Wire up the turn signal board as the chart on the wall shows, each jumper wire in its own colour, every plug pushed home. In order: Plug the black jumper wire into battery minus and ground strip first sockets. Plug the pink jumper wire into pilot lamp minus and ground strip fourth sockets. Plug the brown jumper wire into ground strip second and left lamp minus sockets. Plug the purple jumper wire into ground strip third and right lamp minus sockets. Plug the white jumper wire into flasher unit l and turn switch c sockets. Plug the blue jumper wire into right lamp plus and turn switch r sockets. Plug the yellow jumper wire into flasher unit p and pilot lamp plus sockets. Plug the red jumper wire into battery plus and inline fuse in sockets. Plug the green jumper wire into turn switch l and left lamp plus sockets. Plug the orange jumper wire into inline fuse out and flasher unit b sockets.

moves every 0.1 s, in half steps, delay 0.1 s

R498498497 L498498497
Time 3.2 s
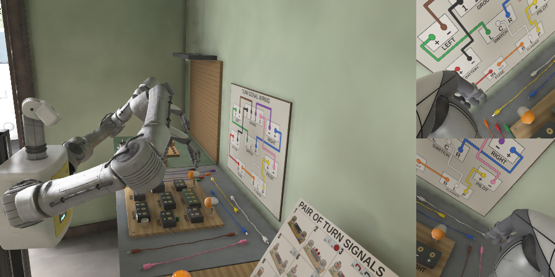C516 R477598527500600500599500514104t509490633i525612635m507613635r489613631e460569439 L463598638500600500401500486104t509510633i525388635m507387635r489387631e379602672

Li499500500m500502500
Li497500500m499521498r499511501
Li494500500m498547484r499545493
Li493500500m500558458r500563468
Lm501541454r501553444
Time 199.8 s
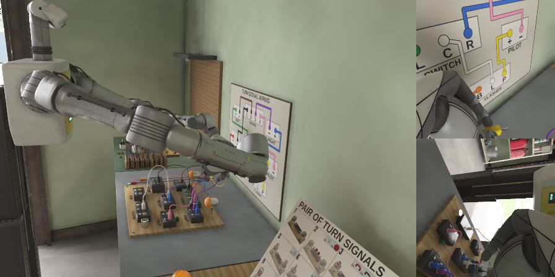C516 R508611522494570571400500491011t515532634i517569635m507547580r489544571e464550455 L521624609492590457402501519001t517462634i517440635m507451567r489454560e416577665

R492502496 L463426574519536496500t502482493
R492504496t500499500 L464428576518536494500t502482493
R494504495499502498500 L464428576518536494500t502482493
R494502495 L463430574517536493500t502482493e493438538
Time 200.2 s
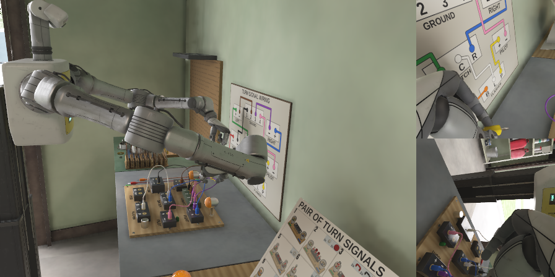C516 R507613521494571570400500492014t515530634i517572635m507547580r489544571e463550454 L514611624488595473410501543000t517462634i517439635m507451567r489454560e413566676

R494500495 L464428573517536493500t502482494e489442533
R492502496 L463428572516536491500t502482494e489450528
R492502496 L464430566515534489500t502482494e486458525
R494502495 L467434546515532489500t502482493e491460519
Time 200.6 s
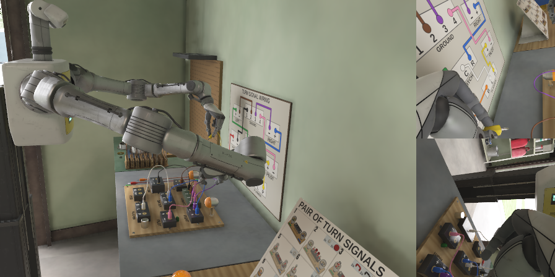C516 R506613520495571570400500492014t515529634i517572635m507547580r489544571e462550453 L507597639490599487423501564001t517462634i517440635m507451567r489454560e408555684

R494502495 L470436520513530491500t502482493e494464512
R494502495 L474440485511526492500t502482493
R495502496 L478446454508522491500t502482493
R495502496 L482452421507520492500t501485495i503516494
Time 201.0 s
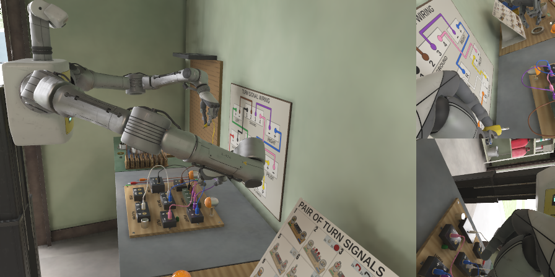C516 R506614519495571570400500492014t515529634i517572635m507547580r489544571e462551452 L502585638496600497437500577000t517462633i517440635m507451567r489454560e407549686

R495502496 L485454402505518494500t501491497i502510496
R495502496 L485454392504516495500t500493498i501508497
R495500496 L485454392504514495500t501493498
R495500496 L485454392504514492500t501492498
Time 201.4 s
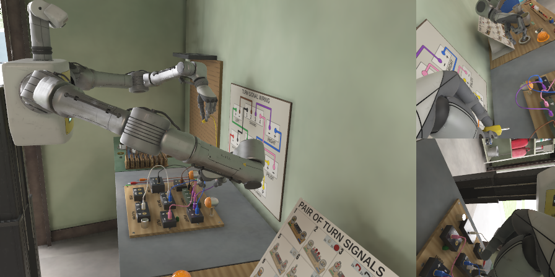C516 R505615518495571570400500492014t515529634i517572635m507547580r489544571e461551452 L500576617500600501446500584001t516463634i517439635m507451567r489454560e414546681

R493500498500502500500 L484456393504516492500t501492498e545480457
R493500498 L484458393502516493500e544478455
R494500499 L484460393502516493500e545474452
R496500498 L485464395503516490500e545480447
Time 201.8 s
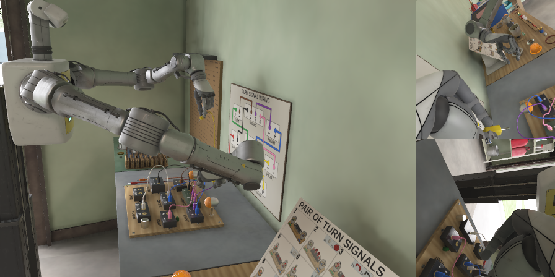C516 R505616517495571570400500493014t515529634i517572635m507547580r489544571e461551451 L497567595506600504456499590002t516463634i517439635m507451567r489454560e422541673

R496500498 L485468395503516490500
R494500499 L485474395501514492500
R494500499 L483482396501514492500
R494498499 L485482395501516492500
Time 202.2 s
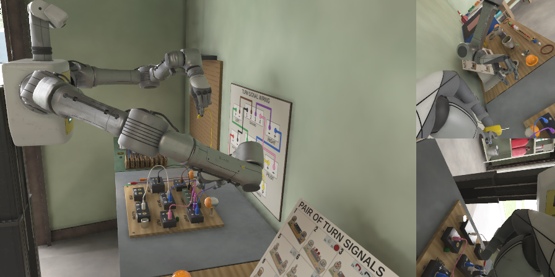C516 R505616517495571571400500493014t515529634i517572635m507547580r489544571e461551450 L495562572512599505466500594002t516463634i517439635m507451567r489454560e431538661

R494500499 L485484395501516492500
R494500499 L485484395501516492500
R496500498 L483484396503514490500
R494500499 L484484397502514489500
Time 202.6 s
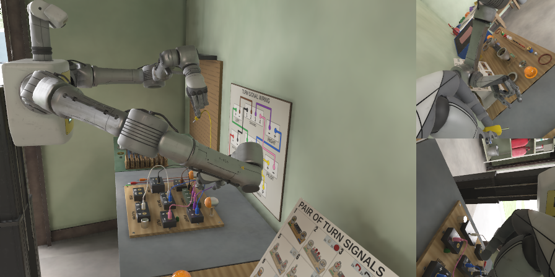C516 R504616516495571571400500493014t515529634i517572635m507547580r489544571e460551450 L492559550519598505477499597002t516463634i517439635m507451567r489454560e438535645

R494500499 L485484402500514490500t501490497
R494498499 L484486415500514493500t501488496i502510496
R494498499 L486488431500512493500t501486496i502513496
L491492450t501489497i502511497
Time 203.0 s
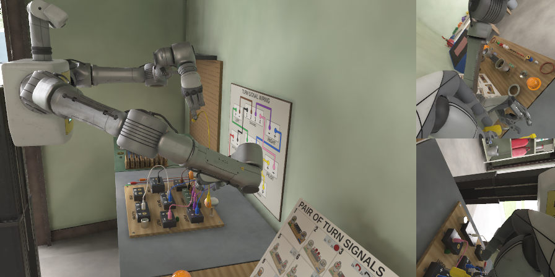C516 R504617516495571571400500493014t515529634i517572635m507547580r489544571e460551449 L490557531524597504486499599001t516462634i517439635m507451567r489454560e442532631

L492494469499504496500t501492498i501508497
R497498502 L494496485
L496496498t501492498i501508497
Lt501492498
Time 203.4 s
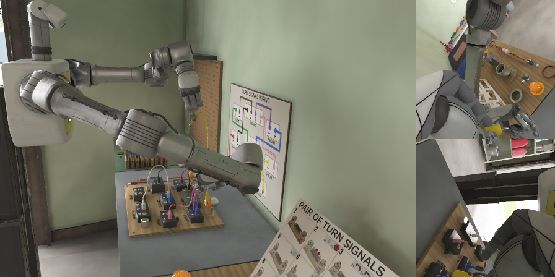C516 R504617516495571570400500493014t515529634i517572635m507547580r489544571e460551449 L490556526526596504488499599001t516463634i517439635m507451567r489454560e443531627

hold
hold
hold
hold
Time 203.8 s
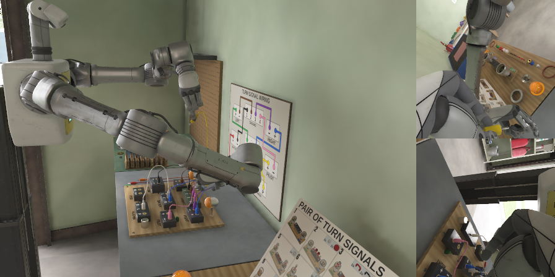C516 R504617516495571571400500493014t515529634i517572635m507547580r489544571e460551449 L490556527526596503488500599001t516463634i517439635m507451567r489454560e443531628

hold
hold
hold
hold
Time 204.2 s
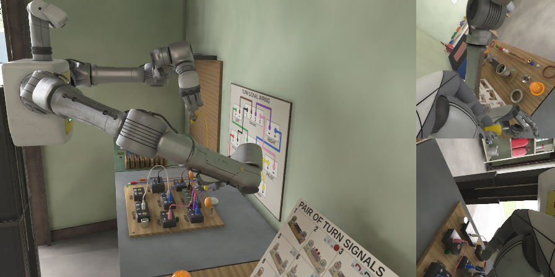C516 R504617516495571570400500493014t515529634i517572635m507547580r489544571e460551449 L490556527526596503488500599001t516463634i517439635m507451567r489454560e443531628

hold
hold
hold
hold
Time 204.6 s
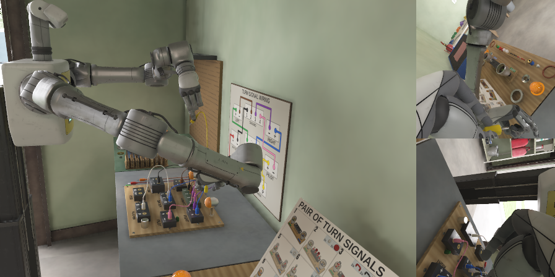C516 R504617516495571571400500493014t515529634i517572635m507547580r489544571e460551449 L490556527526596503488500599001t516463634i517439635m507451567r489454560e443531628

hold
hold
hold
hold
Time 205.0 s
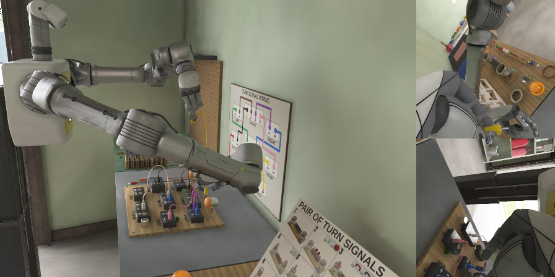C516 R504617516495571571400500493014t515529634i517572635m507547580r489544571e460551449 L490556527526596503488500599001t516463634i517439635m507451567r489454560e443531628

hold
hold
hold
hold
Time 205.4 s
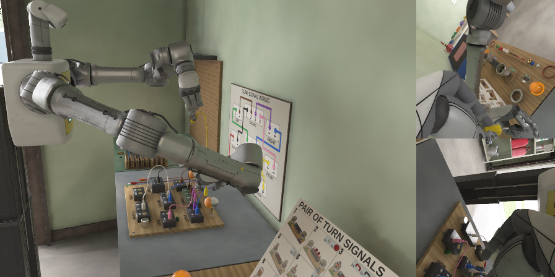C516 R504617516495571570400500493014t515529634i517572635m507547580r489544571e460551449 L490556527526596503488500599001t516463634i517439635m507451567r489454560e443531628

hold
hold
hold
hold
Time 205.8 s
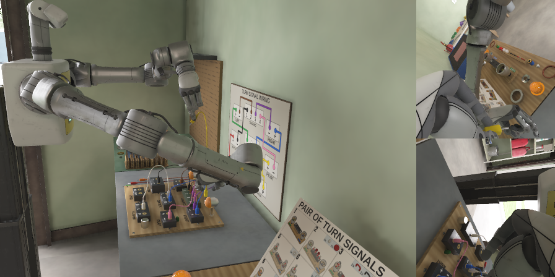C516 R504617516495571570400500493014t515529634i517572635m507547580r489544571e460551449 L490556527526596503488500599001t516463634i517439635m507451567r489454560e443531628

hold
hold
hold
hold
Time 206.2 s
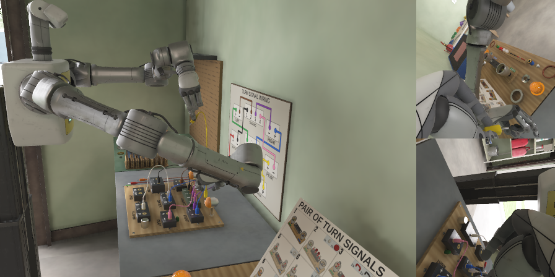C516 R504617516495571571400500493014t515529634i517572635m507547580r489544571e460551449 L490556527526596503488500599001t516463634i517439635m507451567r489454560e443531628

hold
hold
hold
hold
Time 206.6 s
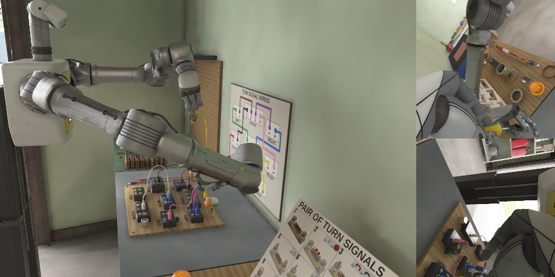C516 R504617516495571570400500493014t515529634i517572635m507547580r489544571e460551449 L490556527526596503488500599001t516463634i517439635m507451567r489454560e443531628

hold
hold
hold
hold
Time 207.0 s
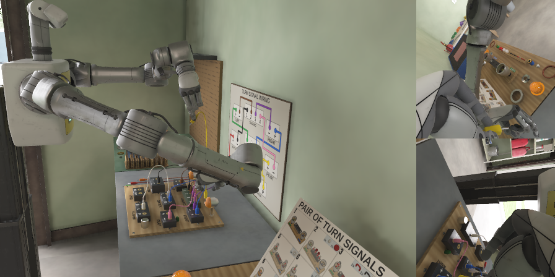C516 R504617516495571571400500493014t515529634i517572635m507547580r489544571e460551449 L490556527526596503488500599001t516463634i517439635m507451567r489454560e443531628

hold
hold
hold
hold
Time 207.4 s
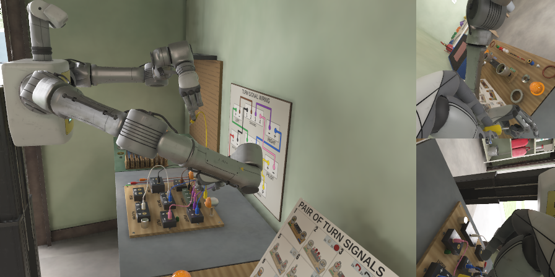C516 R504617516495571570400500493014t515529634i517572635m507547580r489544571e460551449 L490556527526596503488500599001t516463634i517439635m507451567r489454560e443531628

hold
hold
R493504508500502500500
R492512516501504502500
R489522525501506502500
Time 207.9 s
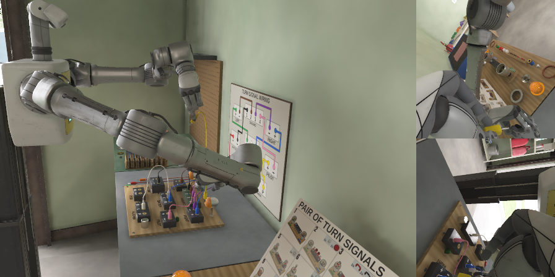C516 R503618517496571571400500494014t515529634i517572635m507547580r489544571e460552449 L490556527526596503488500599001t516463634i517439635m507451567r489454560e443531628

R488528531501506502500
R489530535
R492528533
R495522526500502500500e512516526
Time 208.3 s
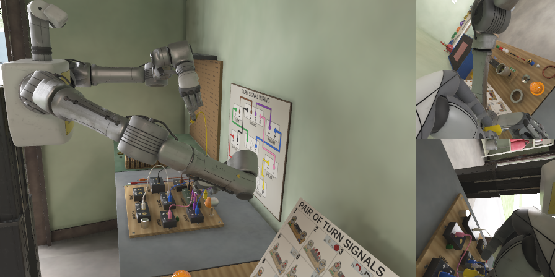C516 R502625523497570571400499497014t515529634i517572635m507547580r489544571e461557452 L490556527526596503488500599001t516463634i517439635m507451567r489454560e443531628

R495518521t500502500i499498500
R496510515t501505500i500495500
R495506511i500495500
Rt501504500i501494500
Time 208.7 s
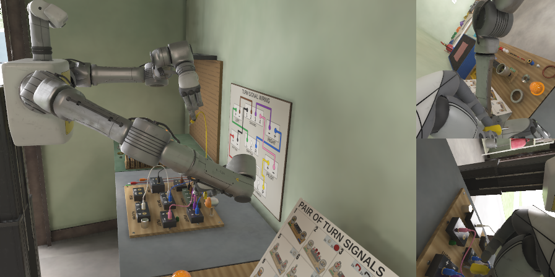C516 R502628527497570571400498498008t516533634i517568636m507547580r489544571e461558455 L490556527526596503488500599001t516463634i517439635m507451567r489454560e443531628

Rt501504500i501495500
Rt501504500i501495500
Rt500504500i500495500
Rt500499500i500497500
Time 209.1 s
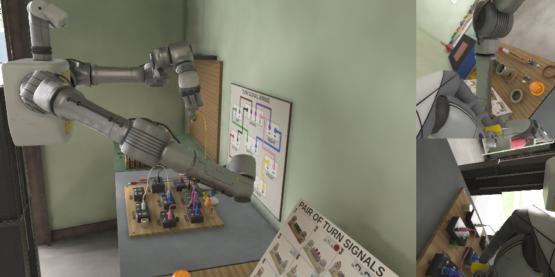C516 R502628527497570571400498498002t516537634i517563636m507547580r489544571e461558455 L490556527526596503488500599001t516463634i517439635m507451567r489454560e443531628

Rt501507498i501492497m500500499r500500499
Rt501515495i502486494m500500496r500500497 L494500502
R492498503t502521492i503482492 L491508504
R488496507t502520493m500500497r500500497 L483518507500500497500
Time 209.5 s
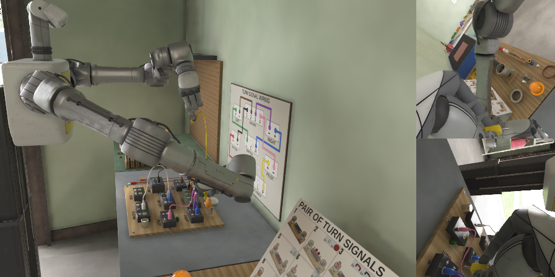C516 R502628527497570571400498498000t516538634i517561635m507547577r489544569e461558454 L489557527526596503488500599001t516463634i517439635m507451567r489454560e443532628

R481494511t501520493i503482493m500500497r500500497 L474534512501502492500
R475492516499498498500t501519493m500500497r500500497 L466550515502502489500
R467492519t501519493m500500497r500500497 L455568520501500487500
R464492522497498500500t501519493m500500497r500501497 L448580523502500486500t501489497i502510497
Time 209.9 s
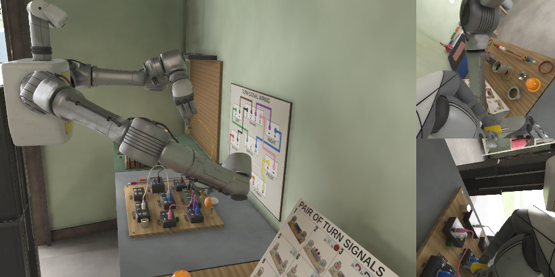C516 R497627530497570571400499497000t517538634i517561635m507548574r489544565e460557452 L484567529533594504488500599001t516463634i517439635m507451567r489454560e441540634

R459492522t501519493m500500497r500501497 L443588524503500483500t501487496i502512496
R459492525497498500500t501519493m500500497r500501497 L441592524503502483500t501486495i502514495
R458492524t501519493m500500497r500501498 L441594524503502483500t502484494i503516493
R458490524499498498500t501519493m500500497 L442594525503500483500t502483494i503518493
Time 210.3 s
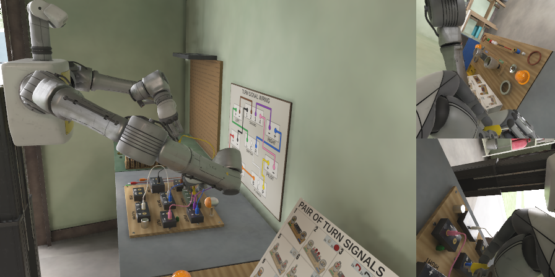C516 R489626534497572570400499496000t517539634i517561635m507548570r489545561e459556450 L473586534544590505489500599000t517462634i517439635m507451567r489454560e437556642

R456492525497498500500t501519493m500501497r500501499 L441594524503500483500t502482493i503519492
R457492526t501519493 L441594524501502482500t502482493
R459492525498498501500t501519493 L442594525501502482500t502482493
R458492524497496500500t501519493 L443594527503500483500t502482493
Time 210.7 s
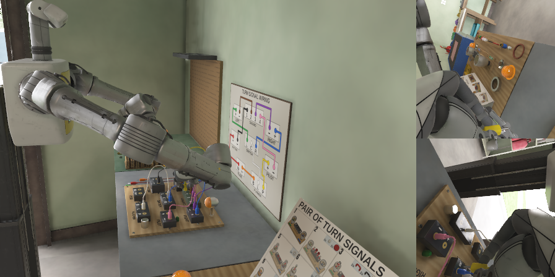C516 R481625539496573568400499495000t517539634i517561635m507549568r489546560e459555449 L462606539555583505490500599000t517462633i517439635m507451567r489454560e427576647

R459494522t501519493 L443592524503500483500t502482494
R462500523t501519493 L447588522503500483500t502482494e438576521
R464512519t501519493 L451584518502500486500t502482494
R467526516499498498500t501519493 L459578515501502492500t502482493
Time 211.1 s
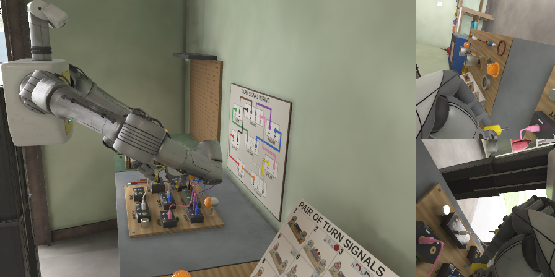C516 R473625544496574567400500494000t517539634i517561635m507549568r489546560e459555449 L451624544564576507490500599000t517462634i517439635m507451567r489454560e414593651

R472540513t501519493i504481492 L467572509501502494500t501485495i503516494
R475550511t501519493e502526516 L473564507t501491497i502510497
R479560505t501518493i503481492 L476560505t500493498i501508498
R482562503t501518494 L480554503t500493498i501508497
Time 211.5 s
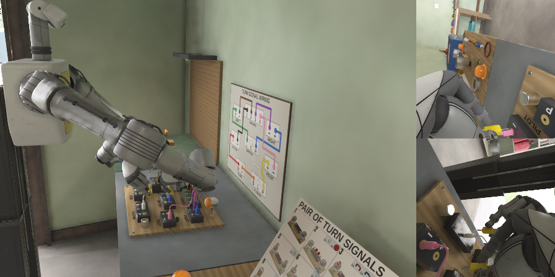C516 R469636546495574567400500493000t517539634i521561636m507549567r489546560e458560451 L446638545566574507490500600001t517462634i517439636m507451567r489454560e403602653

R485554503t501518494 L481546501t500493498i501509497
R485544503t501518493 L486536501t501492498
R490530503t501519493 L490526503
R491520502t501519493 L492516503
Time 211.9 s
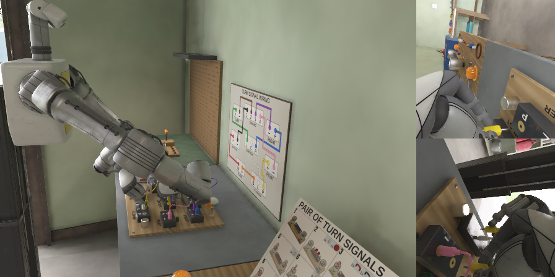C516 R466646546495574567400500493000t517538634i518561635m507549567r489546560e457567453 L443647545566575507490500600001t516463634i517439636m507451567r489454560e398607653

R494508502t501519493 L494508502
R497502502t501519493
R498498501t501519493
Rt501519493
Rt501519493
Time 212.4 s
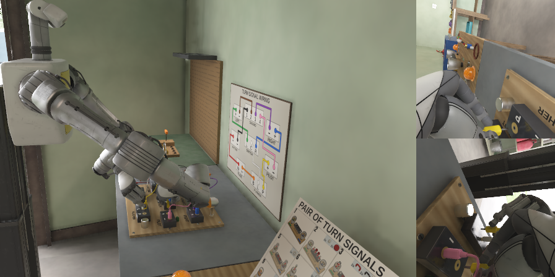C516 R466647546496574567400500493000t517539634i518561635m507549567r489546560e457567453 L443648546566575506490500600001t516463634i517439636m507451567r489454560e397607653

Rt501519493
R498500501500500503500t501516494i503483493 L497498502499498498500t500493498i501507498
R498506501498500507500t501515495i502485494 L496502505493498498500t500493498m500500501
R498508504497500510500t501514495 L495506506492500499500t500494498i501506498r500500501e483504515
R498506504499500508500t501514496 L493506508492502499500t500494498m500501502e486502515
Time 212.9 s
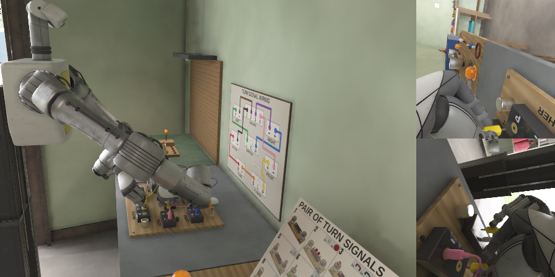C516 R466648546492575566400496493000t517538634i518561635m507549567r489546560e458569455 L442648546567574504490503599001t516462634i517439636m507451568r489454560e394609654

R497508502t501514496i502486495 L494506505t500495498r500500502e489502508
R497510502t501513496 L497508502e492504503
R497508500t501513496 L497508500499500498500m500500501r500501501e494504499
R499506498t501513496 L496508501r500501501e496504501
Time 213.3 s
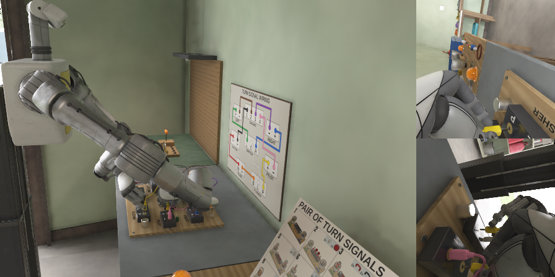C516 R466651547491574566400494493001t516538634i517561635m507549567r489546560e458571456 L442650546567574502490505599001t516463634i517439636m507452569r489454562e392610655

R499506498t501513496 L493506500i501505499m500500501
R497506500t501513496i502487495 L493504500
Rt501513496
Rt501513496
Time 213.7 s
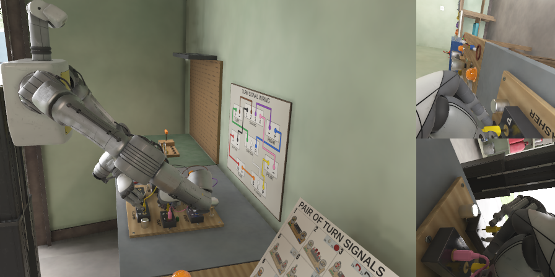C516 R466651546491574566400494493001t516538634i517561635m507549567r489546560e457571456 L441651546568574502490506599001t516463633i517438636m507452570r489455563e391610655

Rt501513496
Rt501513496
Rt501513496 Li501506498m500500501
Rt502516495i503484494m500500501 Lt500491498i501510496
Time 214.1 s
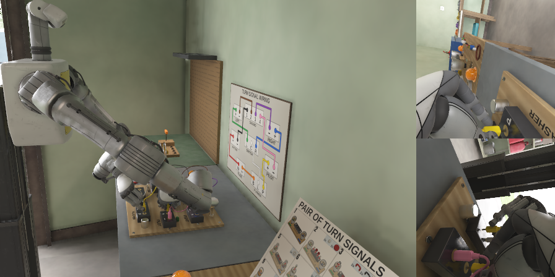C516 R466651546491574566400494493001t516538634i517561635m507549567r489546560e457571456 L441651546568574502490506599001t516463633i518438636m507452571r489455563e391610655

R497502500t503526489i505474488r500500501 L498502501t502484495i503517493
R498504501t504532485i507468483 L498504501t502484495i503515494m500500498r500499499
R498508501t504532485 L498508501t502484495i503515494r500499498
R497510502t504532485r500500499 L500510503t502481493i503519492m500499497
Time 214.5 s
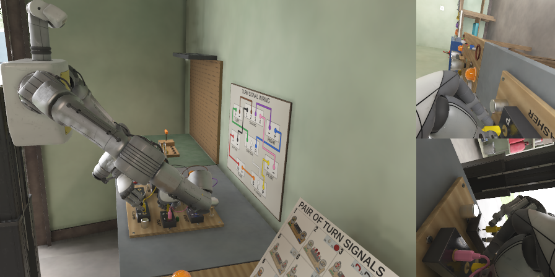C516 R466652546491574566400494493000t517539634i517561635m507549568r489546561e457572456 L441652546568574502490506599000t517462634i519439635m507452570r489454562e391611655

R497512502t504532485 L500512503t503478492i503522490
R497514502t504532485 L501514504t503475490i503525488
R497518502498500501500t504532485 L502518503t503472488i503528486
R498520504t504532485 L504518502t504469486i506530484
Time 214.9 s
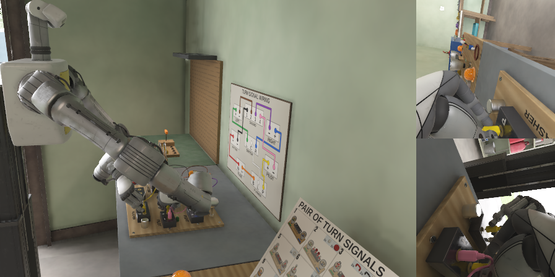C516 R466654546491574566400494493000t517539634i517561635m507549568r489546560e457573457 L441654546568574502490506599000t517462634i517440635m507451568r489454561e390611655

R498518504t504532485m500500499 L504516502t504469486
R496518505t504532485 L502518503t504469486
R496518505t504532485 Lt503469486i506530484
Rt504532485 Lt503469486
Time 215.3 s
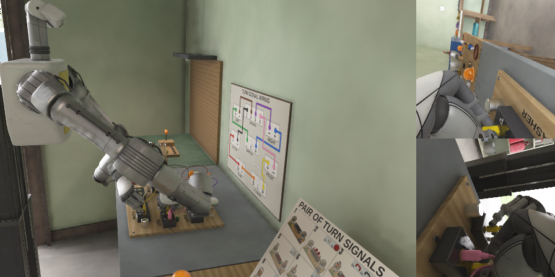C516 R466655546491574566400494493000t517540634i517561635m507549567r489546560e457574458 L441654546568573502491506599000t517462634i517440635m507451568r489454561e389612655

Rt504532485 Lt503469486
Rt504532485 Lt503469486
Rt503531486i506468484 Lt502476490i504524489
R497508502t502521491i504478490m500500502r500499502 L504508502t501492497i502508497
R497502502t499501498i501499498m500499508r500497506 L502502503t500501500i499500500
Rt498487500i498514500r500499508 Li499499500
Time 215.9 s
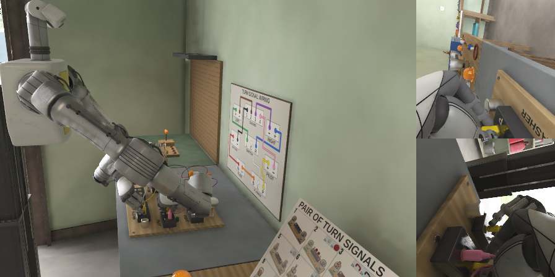C516 R466655547491574566400494493000t517539634i519561635m507549569r489545561e457574458 L441655546568574502490506599001t517462633i519439635m507451568r489454561e390612655

R498500501t497485501i497517500m499499509r500500507 L501498502t500501500
R496490495t497484501i497516500r500500506 L493488500t500501500i500500499
R498478487t499494500i499506500m500499504 L480478500t499503500i499498499
R499466476t500499500i500500501m500500502 L468466501t499507500i499493499m500501503r500501503
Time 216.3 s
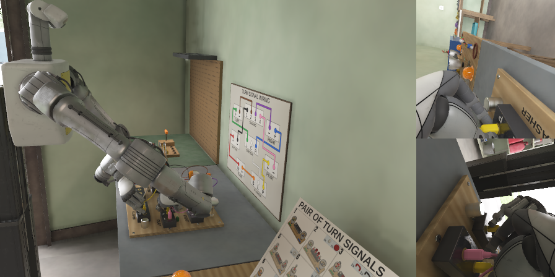C516 R466654546491575566400494493023t514523634i516578635m506547579r489544571e457572456 L441654546567574502490506599004t516464634i517437635m507451568r489454561e390611655

R502454469t500502500 L463456500t499509501i499487500m500501504r500501506
R503450463i500498500 L459452498t498509500m499501508r500501506e507492502
R503454463 L459454498t499505500m499501504r500501506
R503464470 L467464499m500500502r500502505
